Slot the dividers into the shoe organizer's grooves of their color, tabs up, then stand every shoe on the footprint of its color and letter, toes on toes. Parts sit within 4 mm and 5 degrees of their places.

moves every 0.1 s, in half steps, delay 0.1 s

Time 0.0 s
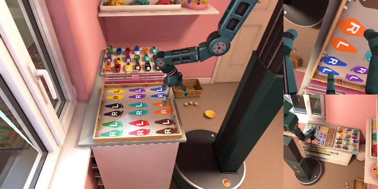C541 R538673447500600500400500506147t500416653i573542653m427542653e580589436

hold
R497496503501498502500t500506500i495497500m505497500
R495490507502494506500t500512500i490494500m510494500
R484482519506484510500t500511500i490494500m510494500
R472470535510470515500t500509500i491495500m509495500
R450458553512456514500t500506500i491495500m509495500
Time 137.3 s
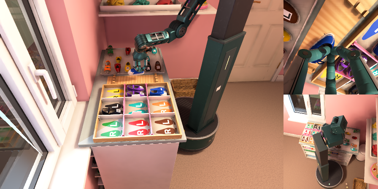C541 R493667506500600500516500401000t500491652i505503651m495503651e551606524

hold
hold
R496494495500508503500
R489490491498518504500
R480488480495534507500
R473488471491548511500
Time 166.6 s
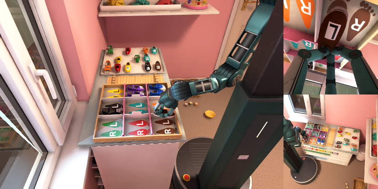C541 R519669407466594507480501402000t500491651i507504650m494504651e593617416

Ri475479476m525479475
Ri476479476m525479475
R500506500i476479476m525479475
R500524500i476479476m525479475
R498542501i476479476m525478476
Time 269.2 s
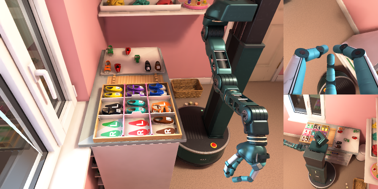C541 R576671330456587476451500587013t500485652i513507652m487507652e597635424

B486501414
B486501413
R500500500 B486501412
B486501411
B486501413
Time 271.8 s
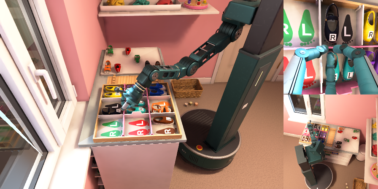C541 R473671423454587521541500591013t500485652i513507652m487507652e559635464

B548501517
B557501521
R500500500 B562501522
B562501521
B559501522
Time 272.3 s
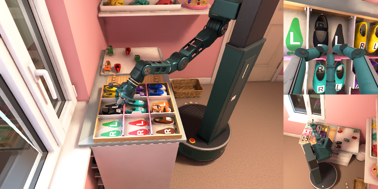C541 R463671433453587518535500594013t500485652i513507652m487507652e547635480

B552501519
R500500500 B541501515
B527500510
hold
hold
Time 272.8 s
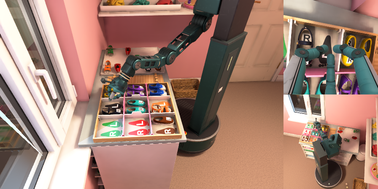C541 R452671443453587514529500596013t500485652i513507652m487507652e533635494

hold
hold
hold
hold
hold
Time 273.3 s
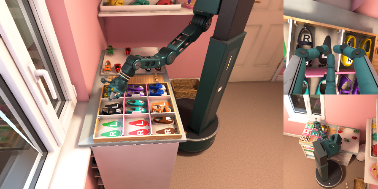C541 R453671442452587514529500596013t500485652i513507652m487507652e533635494

hold
R499496511500502500500
R498494528500504500500
R493492553500510500500
R492492577500514500500
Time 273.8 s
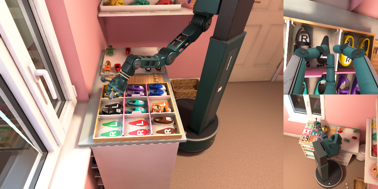C541 R452671445452587515530500595013t500485652i513507652m487507652e533637495

R488492603500518500500
R486494622500520500500
R484494632500522500500
R485494634502524499500
R484496632502524499500
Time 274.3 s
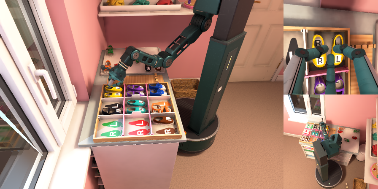C541 R449669472455587522545501590013t500485652i513507652m487507652e532649507

R484496632502524499500
R484498632503524500500
R485498634503524500500
R485498634500524500500
R484498632500524500500
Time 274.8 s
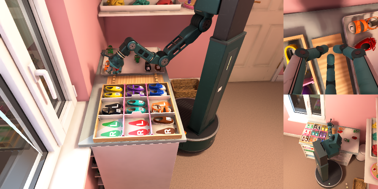C541 R445668506461587531562500578013t500485652i513507652m487507652e529655522

R484500632500524500500
R484500632502522499500
R484500632502522499500
R484500632501524502500
R484500632501524502500
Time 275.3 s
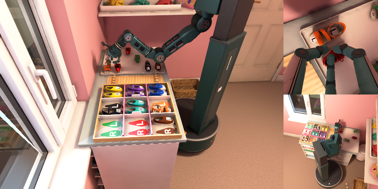C541 R441668541469587538577500564013t500485652i513507652m487507652e526656538

R484500632500522500500
R484502632500522500500
R484504632501522502500
R484502632501524502500
R485502631500524500500
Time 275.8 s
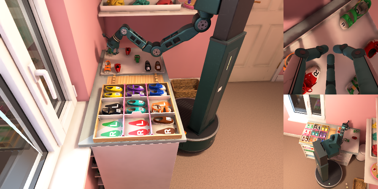C541 R437668576477587544589500546013t500485652i513507652m487507652e522652554

R484504632500522500500
R486506628501520502500
R487508614501520502500
R490508593501516502500
R492508562501510502500
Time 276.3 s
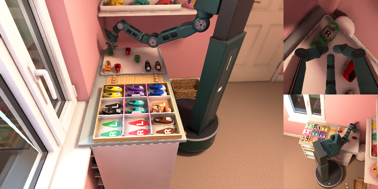C541 R433670609487587548596500527013t500485652i513507652m487507652e518641569

R496506535501506502500
R497504515
hold
hold
hold
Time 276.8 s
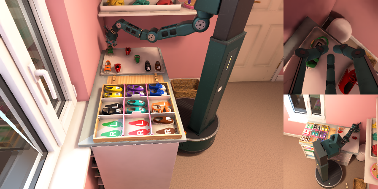C541 R432671619489586549598500522013t500485652i513507652m487507652e517635573

R497514497499500498500
R496528498
R494536500
R497534500
R500526500
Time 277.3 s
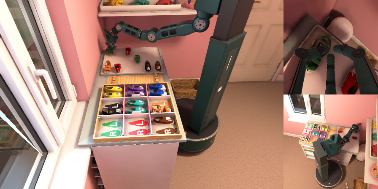C541 R431677618489587548598500522013t500485652i513507652m487507652e517635573

R502520499t500503500i498499500m502499500
R500512500t500505500i496498500m504498500
R500506500t500505500
R500502500t500501500i496498500m499500500
Rt500506497i493496496m508495496
Rt500518489i479488485m522487485
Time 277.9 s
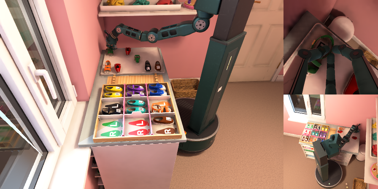C541 R432680618489587549598500522008t500488653i511506653m489507653e517636573

Rt500527481i469482472m532481472
R500496500t500529480i468482471m532482471
R500486500i470483473m529483473
R500472500i471483474m528483475
R498458501
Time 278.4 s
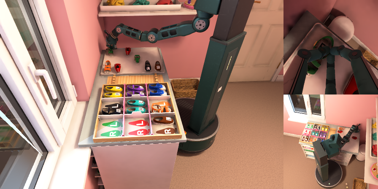C541 R432680618489587548598500522000t500490652i506504650m494504650e517636573

R500446500
R500442500
R500452500
R500466500t500528480i472482474m527483475
R501482502i472482474m527483475
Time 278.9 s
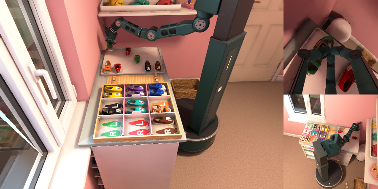C541 R431668618489587548598500522000t500490652i506504650m494504650e516632573

Ri472482474m527483476
Ri472482474m527483476
Ri472482474m527482476
R500498497i473482474m527482476
R500496487500498500500i473482475m526482476
R499492474500496500500i473481475m526482476
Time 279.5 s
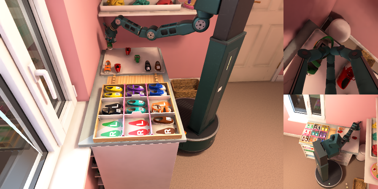C541 R432665618489587548598500522000t500490652i506504650m494504650e516631574

R498490449500492500500i473481475m526482476
R499490422500488500500t500529480i473481475m526482476
R497492395500482500500i473481475m526482476
R497492376500480500500i473481474m526482476
R498494368500478500500i473481474m526481476
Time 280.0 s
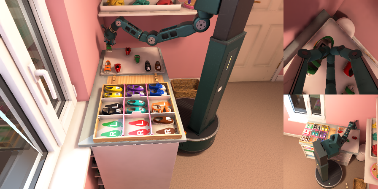C541 R431663599484587547594500533000t500490652i506504650m494504650e516638566

R498496368500478500500t500529479i473481474m526481476
R496496369499478498500i474480474m525481476
R496496369499478498500i474480474m525481476
R498498368500478500500i474480475m525481477
R498500368500478500500i474480475m525481477
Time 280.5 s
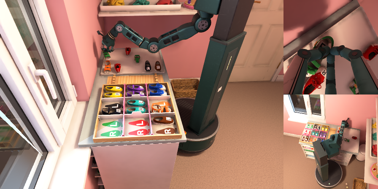C541 R430662565475587543586500551000t500490652i506504650m494504650e517644550

R498498368500478500500i474480475m525481477
R496498369499478498500i474480475m525481477
R498500368499478498500i474480475m525481477
R496502369498478501500i474480475m525481477
R498504368498478501500i474480475m525481477
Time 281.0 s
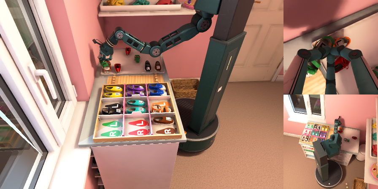C541 R429662530467587537574499567000t500490652i506504650m494504650e518643534

R496502369500476500500i474480475m524481477
R496504369500476500500i475480475m524481477
R497506374498478501500i475480475m524481477
R498508386498482501500i475480476m524481478
R497508408498484501500i475480476m524481478
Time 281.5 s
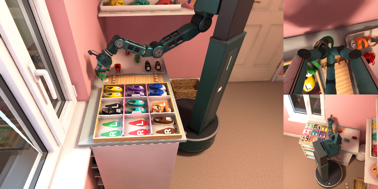C541 R428663496460586530560500580000t500490651i506504650m494504650e519637518

R498508436499488498500t500530478i475480476m524481478
R500508463499492498500i475479476m524481478
R500504484i475479476m524481478
Ri475479476m523481478
R500498500i475479476m523481478
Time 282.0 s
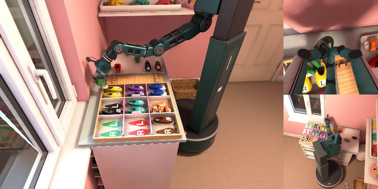C541 R428665484458587527554499584000t500490651i506504650m494504650e519630512

Ri475479476m523481478
Ri476479476m523481479 B499500499
Ri476479476m523481479 B492500495
Ri476479476m523480479 B478500488
Ri476479477m523480479 B462501478
R505496496i476479477m523480479 B449502469
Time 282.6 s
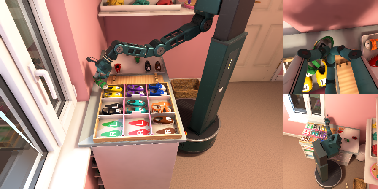C541 R430666483459587527554500584000t500490651i506504650m494504650e522630509

Ri476479477m523480479 B442502465
R501498502i476479477m522480479 B441502466
Ri476479477m522480479 B445502468
Rt500530477i476479477m522480479 B453502473
Ri477479477m522480479 B466501481
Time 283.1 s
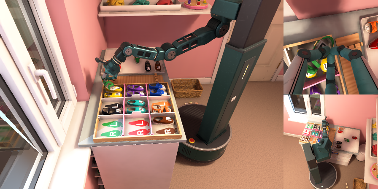C541 R444665480462587532563500578000t500490651i506504650m494504650e537630497

R497500500i477479477m522480479 B482501490
Ri477479477m522480479 B495501500
Ri477479477m522480479 B502501510
R500502503i477479477m522480479 B505501521
Ri477479477m522480479 B506501532
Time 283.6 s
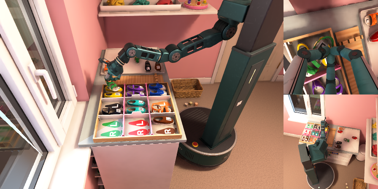C541 R447665478463587533565500576000t500490651i506504650m494504650e542630492

R503500495i477479477m521480479 B507501541
Ri477478477m521480480 B508501548
Ri477478477m521480480 B510501555
R500498500i477478477m521480480 B511502563
Ri478478477m521480480 B512502569
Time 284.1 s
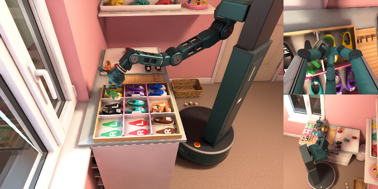C541 R451665454458587527553500585000t500490651i506504650m494504650e542630482

R500498497i478478478m521480480 B513502573
Ri478478478m521480480 B514502577
R500500500i478478478m521480481 B515502581
Ri478478478m520480481 B515502583
Rt500531477i478478478m520480481 B516502583
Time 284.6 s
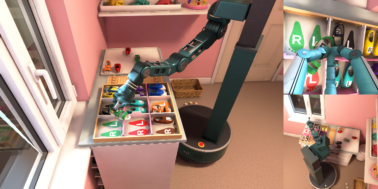C541 R466665412453587514528500596000t500490651i506504650m494504650e546630464

R502500499i478478478m520480481 B515502584
Ri478478478m520480481 B515502582
Ri478478478m520479481 B514502580
R500498500498498501500i478478478m520479481 B514502576
Ri479478478m520479481 B513502572
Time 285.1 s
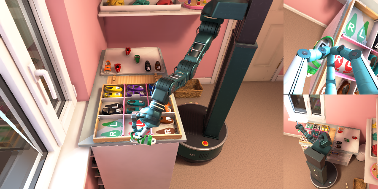C541 R494665372450587500498499600000t500490651i506504650m494504650e555630446

R500500503500500500500i479478478m520479481 B512502566
Ri479478478m520479481 B510502560
Ri479478478m519479481 B509502552
R500498500i479478478m519479481 B508502545
R497498500i479478478m519479481 B506502536
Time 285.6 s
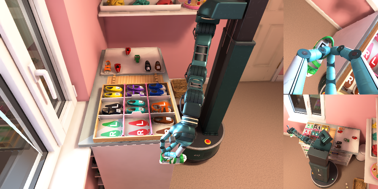C541 R523665349452587488475500597000t500490651i506504650m494504650e566631435

Ri479478479m519479482 B504501526
Ri479478479m519479482 B502501517
R500498503i479478479m519479482
Rt500531476i479477479m519479481
R498500501i480477479m519479482
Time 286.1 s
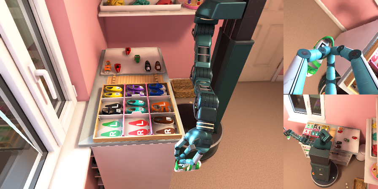C541 R534665343453587484467500594000t500490651i506504650m493504650e570630431

Ri480477479m519479482
Ri480477479m519479482
Ri480477479m518479482
Ri480477479m518479482
Ri480477479m518479482
